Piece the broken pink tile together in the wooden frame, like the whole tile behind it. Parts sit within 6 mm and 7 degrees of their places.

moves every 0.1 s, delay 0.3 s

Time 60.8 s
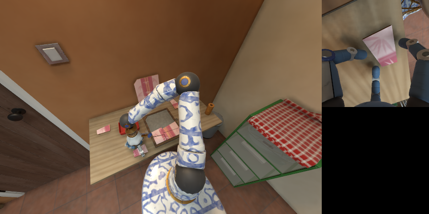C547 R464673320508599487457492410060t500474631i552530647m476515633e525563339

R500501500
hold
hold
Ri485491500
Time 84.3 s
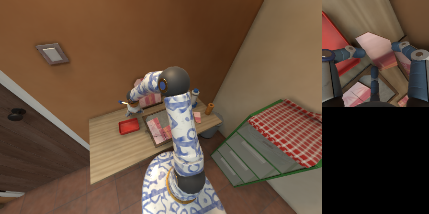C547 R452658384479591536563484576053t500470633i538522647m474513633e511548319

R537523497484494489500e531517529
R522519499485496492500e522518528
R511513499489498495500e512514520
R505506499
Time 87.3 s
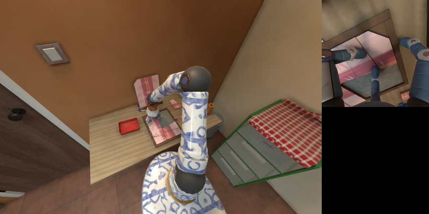C547 R483672378491598515548491587064t500472632i554531646m475515633e527552327

R500477500501500500500
R503467501503498500500
R505462504505495500500
R513460510510489498500
R521461517514482495500e512484469
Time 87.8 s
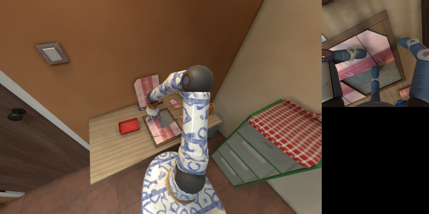C547 R483668378491598516548490587063t500472632i553531647m475515633e528550324

R532467525517474491500e515488475
R541474532517468486500e517493483
R547486538515464482500e522502498
R551498542510461480500e530513513
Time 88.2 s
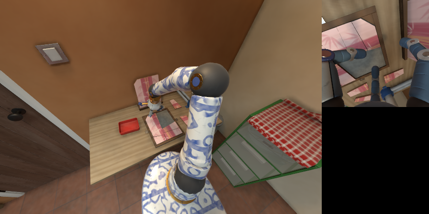C547 R488651383491596528533477591063t500472632i553531647m475515633e532542312

R554512545501460480500e544529532
R554522546492459482500
R551533545484459487500
R546541541478461492500
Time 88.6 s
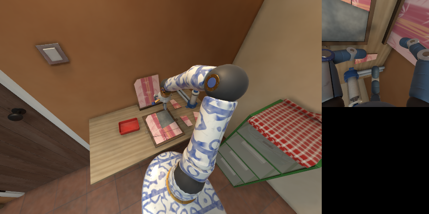C547 R507644398493590543478457588063t500472632i553531647m475515633e542543311

R536542533477467497500
R526537524480474500500
R515526514486483501500
R507516507491491501500
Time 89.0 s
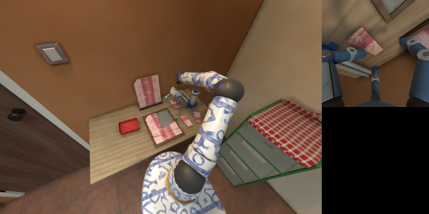C547 R528657416492598519426481564063t500472632i553531647m475515633e562569333

R502507503496496500500
hold
hold
hold
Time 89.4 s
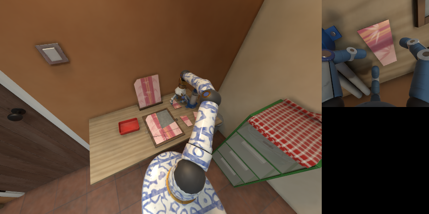C547 R536669422488599493411492545063t500472632i553531647m475515633e558592347

hold
R499504500
R499509500499499500500
R499512500
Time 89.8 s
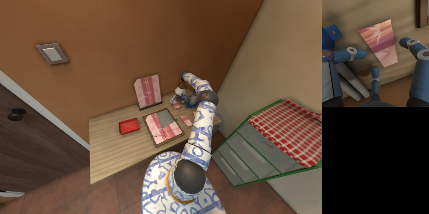C547 R537670423489599492410493544063t500472632i553531647m475515633e557593348

R499512500
R500509499
R500506500
hold
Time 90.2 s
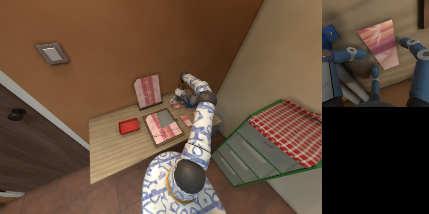C547 R536672423489599491410494543063t500472632i553531647m475515633e556595349

hold
hold
Ri492495500
Ri485491500
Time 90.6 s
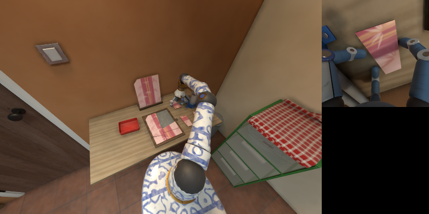C547 R536676422489599491410494543063t500472632i553531647m475515633e557596349

Ri485491500
Ri486492499
Ri486492499
hold
hold
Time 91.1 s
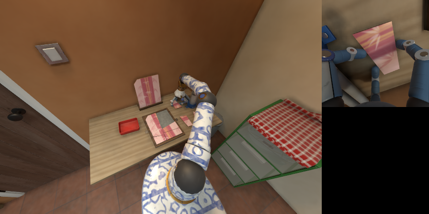C547 R536675422489599491410493543057t500472632i545526647m475515633e557596349

Rt500502499
Ri488492499
Rm502502500
Ri489492499
